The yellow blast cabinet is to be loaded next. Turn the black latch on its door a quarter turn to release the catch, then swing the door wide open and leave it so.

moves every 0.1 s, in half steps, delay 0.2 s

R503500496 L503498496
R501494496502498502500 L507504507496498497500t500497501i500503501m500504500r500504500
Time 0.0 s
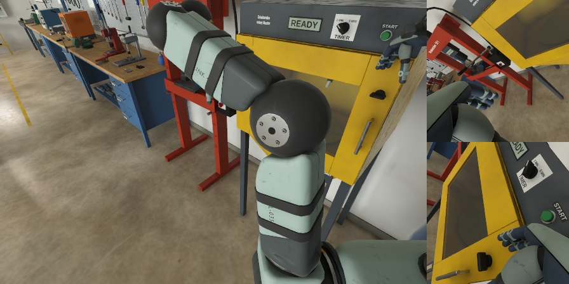C537 R614558396500600500503500600081t513490603i518589604m503590605r489590602e632536311 L493558382500600500497500400080t513510603i518411604m503411605r489410602e520533305

R499484494505496507500 L517512523491494495500t500493501i500507501m500507500r500507500
R495474493508494511500 L530522541481488491500t500490501i500510501m500510500r500510500
R493466491512492514500 L542532557474482488500t500489500i500511500m500511500r500511500
R496458489514490516500 L553538565469478481500t500489500i500510500m500511500r500511500
R498454486514490516500 L564538560467474475500t500489500i500510500m500511500r500511500
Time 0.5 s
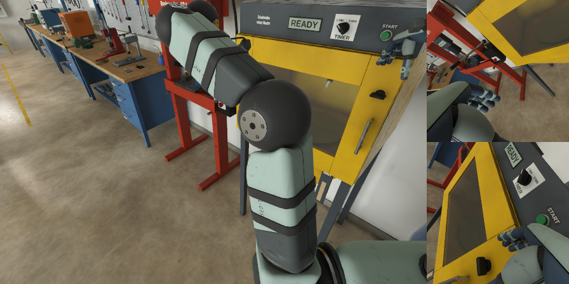C537 R613554395494600504500496600081t513490603i518589604m503590605r489590602e634536310 L498562388506599490503490401070t513502605i518420606m503419605r489418602e517535310

R498458484512490514500 L568532547468474471500t500494500i500503500m500502500r500506500
R500466484510494512500 L572526531468474469500t501482498i500510499m500505499r500504500
R504478488507496507500 L574518519468476469500t500498500i500501500m500502500
R503490492 L577514516471476467500t500494500i500504500m500504500
L577512514471476467500t499506500i500498500m500501500
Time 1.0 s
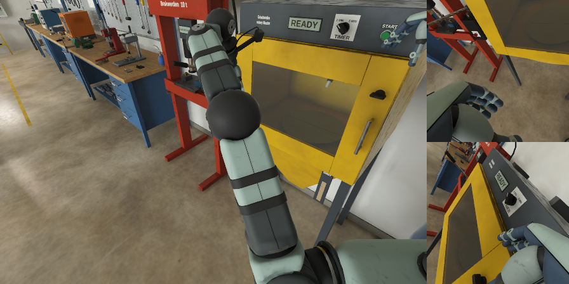C537 R611544392481597514493484599081t513490603i518589604m503590605r489590602e643535306 L516571402535587465519457412041t513485604i518433605m503430605r490430602e505545327

L577510512469476467500
L580510508469476465500
L584508507471474465500t500502500
L586506505471474467500
L589506503471474467500
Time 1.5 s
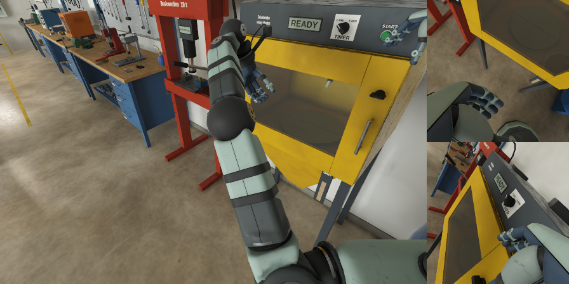C537 R611544393480597514493484598081t513490603i518589604m503590605r489590602e643535305 L538573405568558455518428433045t512489604i518432605m504432605r490431602e504553336

L591508502473472467500
L593508502475470468500
L595510500475468468500
L596512496476466470500
L599514491478464472500
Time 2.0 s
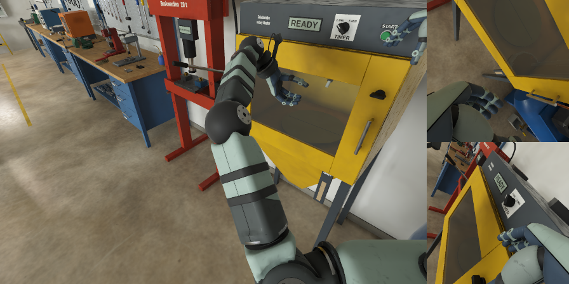C537 R612543392480597514493484598081t513490603i518589604m503590605r489590602e643535305 L563574407591522466507409459045t512490604i518432605m504432605r490431602e503557339

L597516485480462473500e490504498
L598518481482460475500e495498495
L597520476485458478500
L595522474487456480500
L587520473487460482500
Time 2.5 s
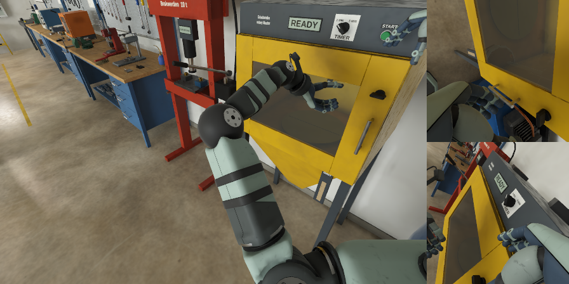C537 R611543392480597514493484598081t513490603i518589604m503590605r489590602e643535305 L590577405600493498493403479045t512490604i518432605m504432605r490431602e499558339

L570516478490468484500
L553512484494474489500
L530506490497484495500
L511502494498494498500
hold
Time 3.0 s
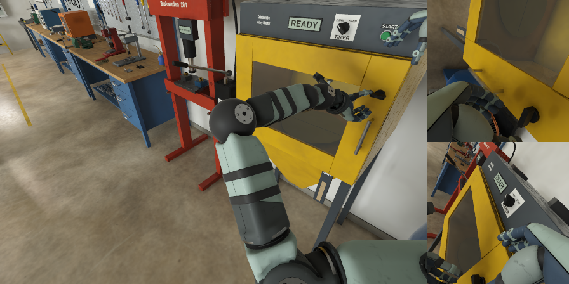C537 R612543392480597514493484598081t513490603i518589604m503590605r489590602e643535305 L610582401594481529485402485045t512490604i518432605m504432605r490431602e504555339

L496498497
hold
hold
hold
R501498494 L501498496
R499498494
